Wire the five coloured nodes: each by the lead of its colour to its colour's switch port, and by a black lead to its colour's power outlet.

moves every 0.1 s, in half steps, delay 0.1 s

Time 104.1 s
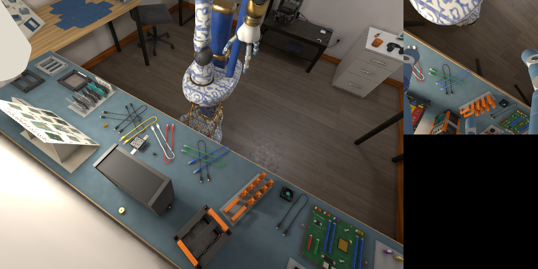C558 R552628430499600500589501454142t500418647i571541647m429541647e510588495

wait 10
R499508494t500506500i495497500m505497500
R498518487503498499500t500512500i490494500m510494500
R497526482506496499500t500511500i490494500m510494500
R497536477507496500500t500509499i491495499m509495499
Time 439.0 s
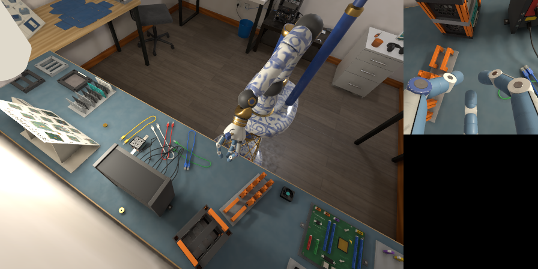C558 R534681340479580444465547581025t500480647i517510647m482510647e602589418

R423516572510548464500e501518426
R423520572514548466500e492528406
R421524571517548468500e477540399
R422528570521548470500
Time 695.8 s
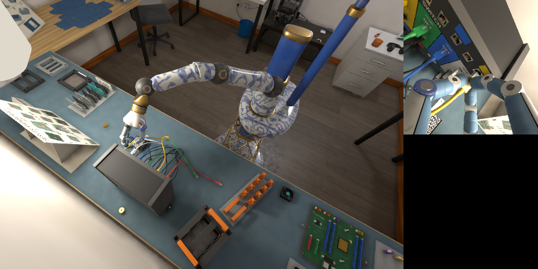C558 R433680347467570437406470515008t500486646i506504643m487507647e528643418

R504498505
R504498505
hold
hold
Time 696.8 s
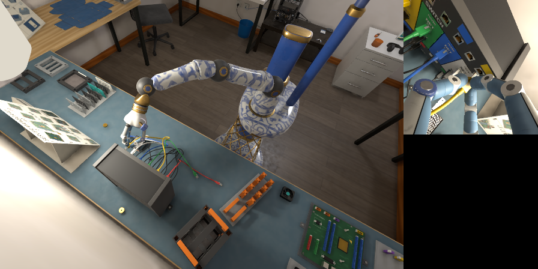C558 R434680348467570437406470515008t500486646i506504643m487507647e529640421

R518498490 B499489500
R521500489 B499488500
R524500487 B499486500
R526498485 B499485500
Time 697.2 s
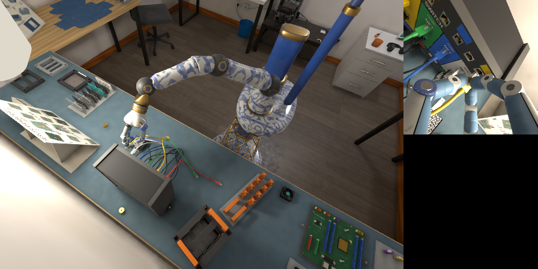C558 R434680348467570437406470515008t500486646i506504643m487508647e526634426

R527498483 B499484500
R529500483 B499485500
R529500483 B499485500
R526498485 B499485500
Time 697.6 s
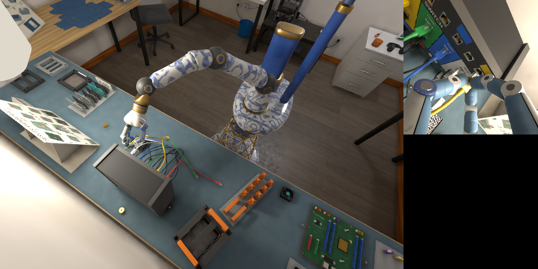C558 R434680347467570437406470515008t500486646i506504643m487508647e523629430

R523498486 B499486500
R522498488 B499487500
R520500486 B499489500
R515500491e503496507 B499491500
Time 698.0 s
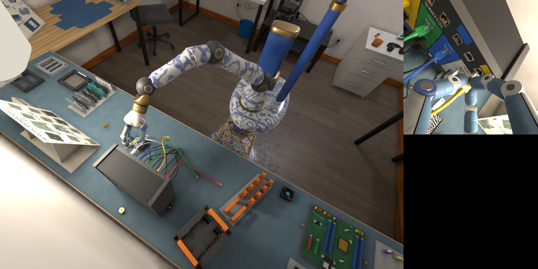C558 R434680347467570437406470515008t500486646i506504643m487508647e521626432

R510500495e500498507 B499493500
R509498496
B500498500
hold
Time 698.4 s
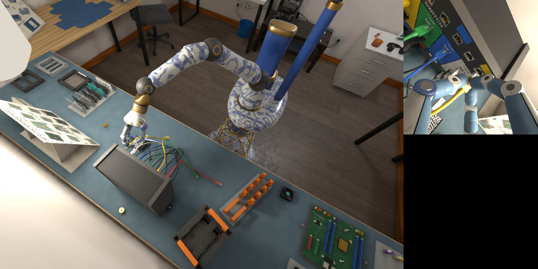C558 R434680348467570437406470515008t500486646i506504643m487508647e519625435

hold
hold
R500500500
hold
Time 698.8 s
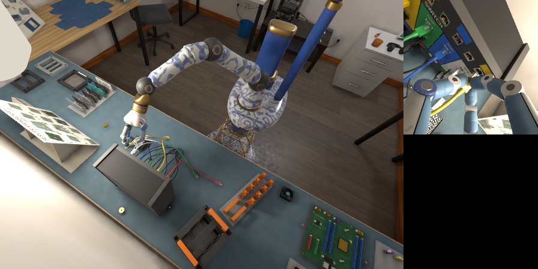C558 R434680348467570437406470515008t500486646i506504643m487508647e519625435

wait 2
R498500499500500496500
R497502498501498491500
R496502495
R497500493
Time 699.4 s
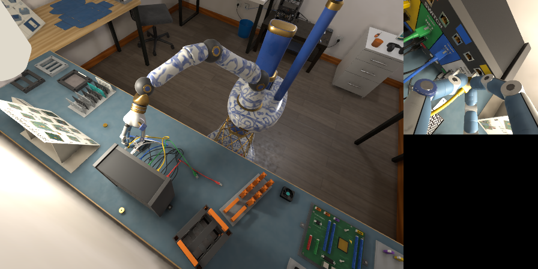C558 R434680347470572437405473514008t500486646i506504643m487508647e518627433

R499498497501500498500
hold
hold
hold
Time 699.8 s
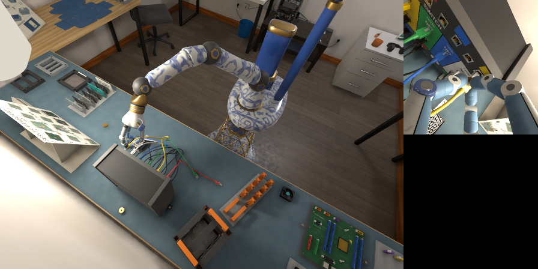C558 R433680347471572437404474514008t500486646i506504643m487508647e518628433

R498500499
R498500496
Rm509494495
hold
hold
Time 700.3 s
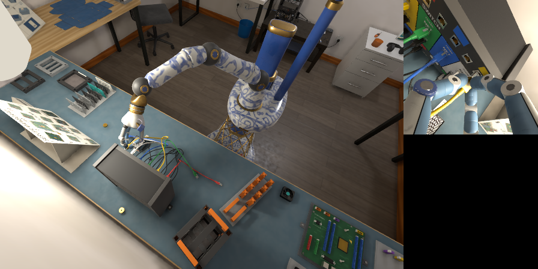C558 R433681346471572437404474514008t500487646i506504643m487508647e517628432

R498498499t499506497i498498499m511491494
Rt499508496i496497497m512490492
R498500496i496498498
R499500494
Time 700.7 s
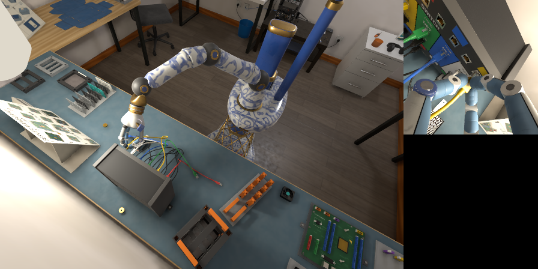C558 R433680346471572437404474514007t500487646i506504642m488508646e517629432

Ri497499499
hold
Rt499509496i496498498m513490492
Rt499507497i498499499m512490493
Rt499509495i495498497m514489491
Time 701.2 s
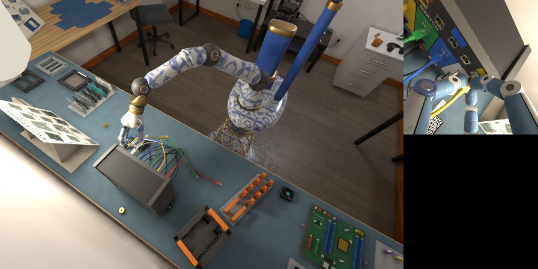C558 R433680346471572437404474514007t500487646i505504642m488508646e517629431

R499502497496500502500t499511494i494497496m516488489
R498502496495500504500t499507497i498499499m512490493
R497500498495500504500t499508497i497499499m513490492
R496500495493500503500t499509496i496498498m514489491
